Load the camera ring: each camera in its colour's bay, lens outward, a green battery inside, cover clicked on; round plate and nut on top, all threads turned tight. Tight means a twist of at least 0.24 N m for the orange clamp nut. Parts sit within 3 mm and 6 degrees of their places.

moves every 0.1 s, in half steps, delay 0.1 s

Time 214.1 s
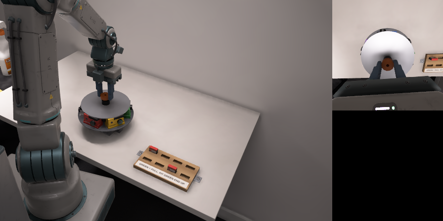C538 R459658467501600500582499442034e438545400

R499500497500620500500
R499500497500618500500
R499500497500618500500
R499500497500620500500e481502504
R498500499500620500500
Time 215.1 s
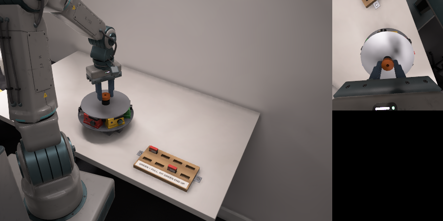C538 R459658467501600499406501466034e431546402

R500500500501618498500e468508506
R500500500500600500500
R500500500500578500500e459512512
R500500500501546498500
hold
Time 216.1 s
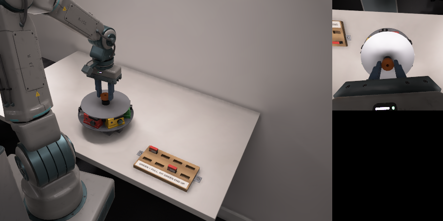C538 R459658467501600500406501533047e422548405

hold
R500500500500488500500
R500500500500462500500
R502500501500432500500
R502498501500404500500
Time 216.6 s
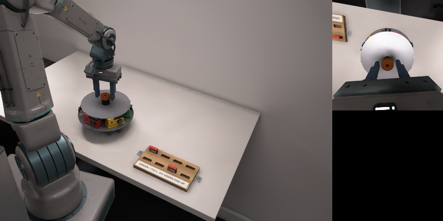C538 R459658467501600499400501510047e425548404

R500498500500388500500
R500500500500380500500
R500500500500380500500
R500500500500380500500
R500500500500380500500
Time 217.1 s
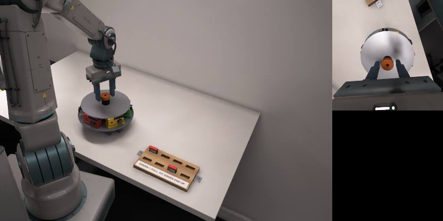C538 R459658467501600500439500421047e432546402

R501500498500380500500
R500500500499380502500
R500500500499380502500
R500500500500380500500
R500500500500380500500
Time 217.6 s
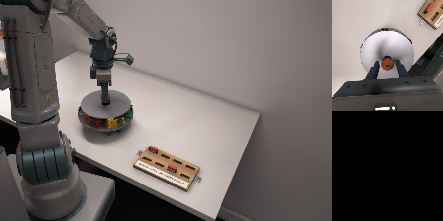C538 R459658467501600500539499408047e436545401

R500498500500380500500
R500500500500380500500
R500500500500380500500
R500500500500380500500
R500500500500380500500
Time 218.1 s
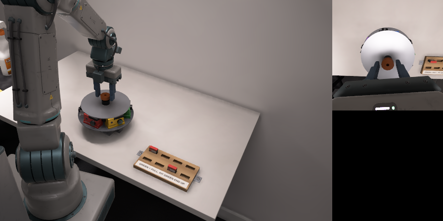C538 R459658467501600500599499487047e439545400

R500500500500380500500
R500500500500380500500
R500500500500380500500
R500500500500380500500
R500500500500380500500
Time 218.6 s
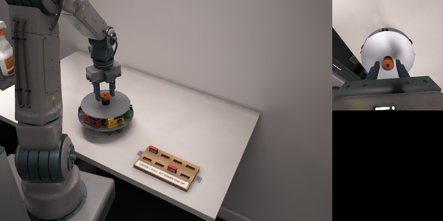C538 R459658467500600500552500585047e442545399

R500498500500380500500
R500498500500380500500
R500500500500380500500
R500502500500380500500
R500500500500380500500e500500500
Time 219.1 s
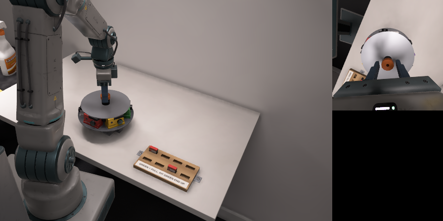C538 R459658467500600499462501592047e444545399

R501500498500380500500
R500500500500390500500
R500500500500418500500
R500498500500448500478
R500498500502476501500
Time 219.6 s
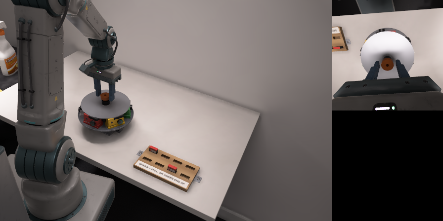C538 R459658467500600499406501534034e445545399

hold
hold
R500500500500510500500
R500502500500538500500
R500502500500568500500
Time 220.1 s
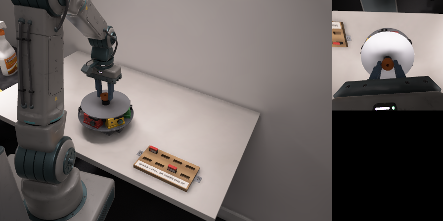C538 R459658467500600500409500542034e444545399

R500502500500596500500
R500502500500612500500
R500502500500618500500
R500502500500620500500
R500502500500620500500
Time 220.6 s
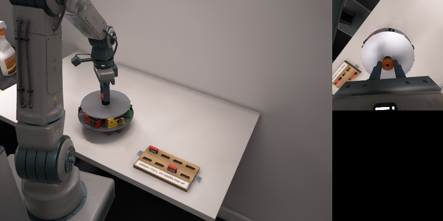C538 R459658467500600499480501598034e443545399

R500502500500620500500
R501502498500618500500
R501502498500620500500
R501502498500620500500
R501502498500620500500
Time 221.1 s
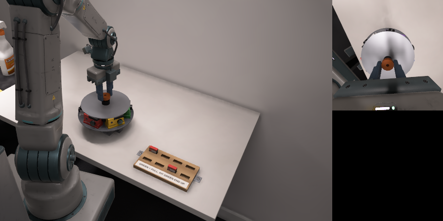C538 R459658467500600500574500567034e442545400

R501502498500618500500
R499502497500620500500
R499502497500620500500
R499502497500620500500e485500505
R499502497500618500500
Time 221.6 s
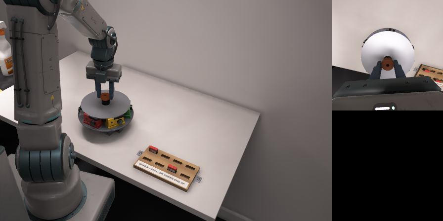C538 R459658467501600500595499470034e439545400

R499502497500618500500
R499502497500620500500
R499502497500620500500
R499502497500620500500
R498502499500620500500
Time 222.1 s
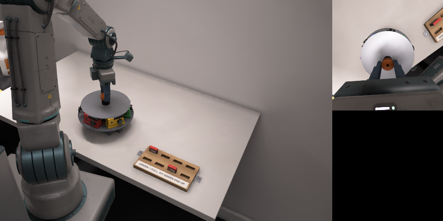C538 R459658467501600500512499401034e436545401

R498502499500620500500
R498502499500618500500e479504503
R498502499500618500500
R498502499500620500500
R498502499500620500500
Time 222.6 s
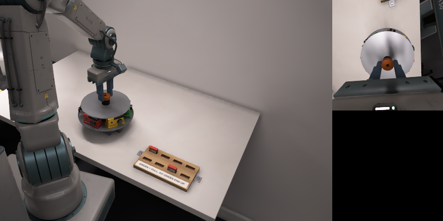C538 R459658467501600499428500431034e432546402

R500502500501620498500
R500502500501618498500e469506508
R500502500500610500500
R500502500500590500500
R500502500501562498500e470508509
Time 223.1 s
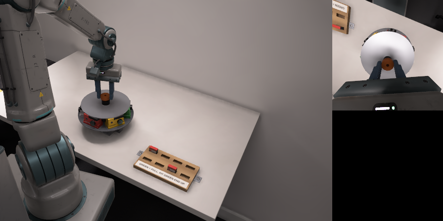C538 R459658467501600499402501519034e426547404

R500502500501532498500
hold
hold
R500502500500498500513
hold
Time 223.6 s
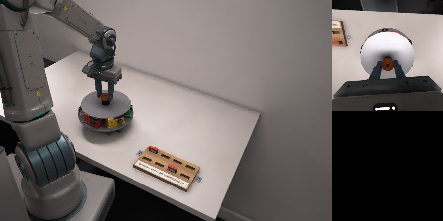C538 R459658467500600500406500533042e423548405

hold
hold
hold
R502500501500476500500
R500498500500448500500
R500498500500416500500
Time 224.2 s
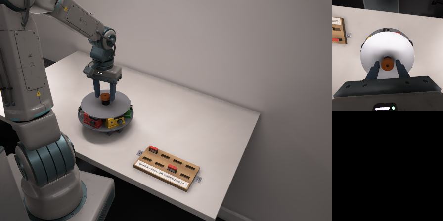C538 R459658467501600499401501510047e425548404

R500498500500394500500
R500500500500384500500
R500500500500380500500
R500500500500380500500
R500500500500380500500
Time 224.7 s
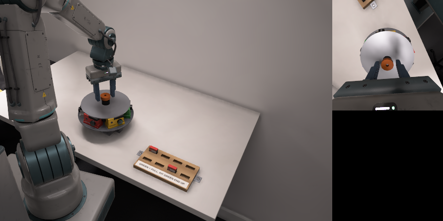C538 R459658467501600499431500427047e432546402

R500500500500380500500
R500500500500380500500
R500500500500380500500
R500500500499380502500
R501500498499380502500
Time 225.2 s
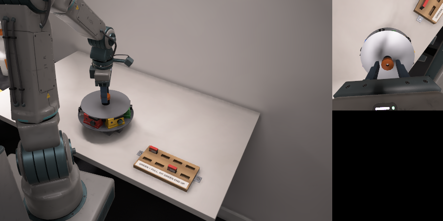C538 R459658467501600500529499404047e436545401

R500500500500380500500
R500500500500380500500
R500500500500380500500
R500500500500380500500
R500500500500380500500
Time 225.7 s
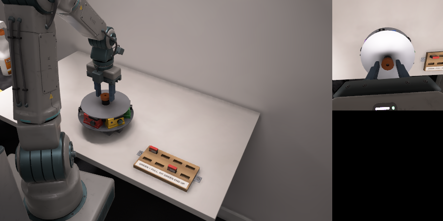C538 R459658467500600500597500477047e439545400

R500500500500380500500
R500500500500380500500
R500500500500380500500
R500498500500380500500
R502500501500380500500
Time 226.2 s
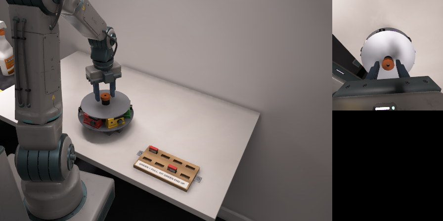C538 R459658467500600500561500579047e442545400

R500500500500380500500
R500500500500380500500
R500500500500380500500
R501500498500380500500
R500500500500380500500e501502498
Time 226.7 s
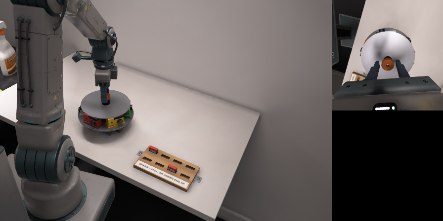C538 R459658467500600499462501592047e444545399

R500498500500380500500
R499500502500382500500
R500500500500402500500
R501500498500432500478
R500500500500464500500
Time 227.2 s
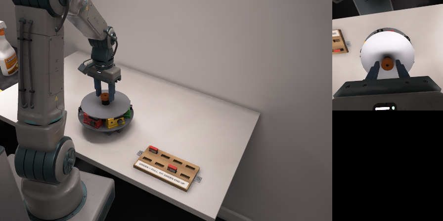C538 R459658467501600499408501538035e445545399

R500500500502486501500
hold
R500500500500502500500
R500500500499524502500
R500500500499554502500
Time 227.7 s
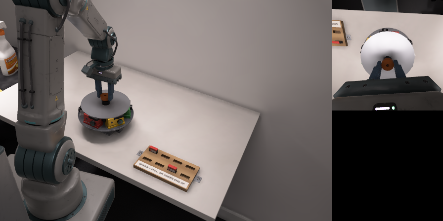C538 R459658467501600500407501537034e445545399

R500500500500584500500
R500500500500604500500
R500500500500616500500
R500502500500620500500
R500502500500620500500
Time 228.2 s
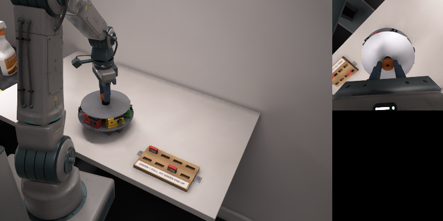C538 R459658467500600499470501595034e444545399

R500502500500618500500
R501502498500618500500
R501502498500620500500
R501502498500620500500
R501502498500620500500
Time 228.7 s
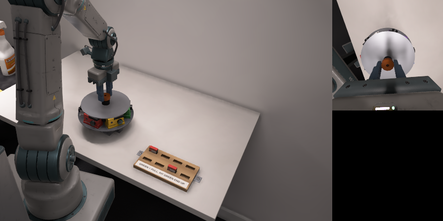C538 R459658467500600500574500567034e442545400

R501502498500620500500e485500502
R501502498500620500500
R499502497500618500500
R499502497500618500500
R499502497500620500500
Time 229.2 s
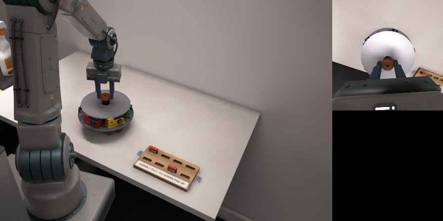C538 R459658467500600500598500480034e439545400

R499502497500620500500
R499502497500620500500
R499502497500618500500
R499502497500618500500
R499502497500620500500e480502506
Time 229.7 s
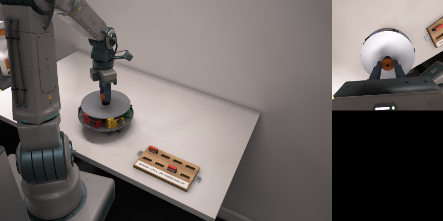C538 R459658467501600500533500406034e437545401

R498502499500620500500
R498502499500620500500
R498500499500620500500
R498500499500618500500
R498500499500618500500
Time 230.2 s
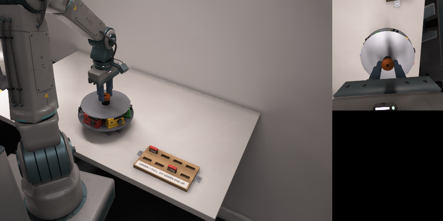C538 R459658467501600500435501424034e432546402

R498502499500620500500
R500502500500620500500
R500502500500618500500e466510512
R500500500500600500500
R500502500500576500500e467510510
